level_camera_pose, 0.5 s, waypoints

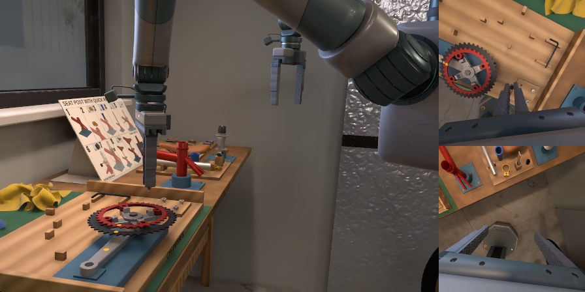R 225 70 1250, 0 100 0, 68 0 73, 128. L -154 246 852, -1 100 1, -36 -1 93, 11. Camera 1158, 1 18 98, 100 -4 0
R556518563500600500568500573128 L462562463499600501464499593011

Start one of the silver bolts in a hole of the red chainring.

R556518562500600500568500573128 L453558435499600500400499504000
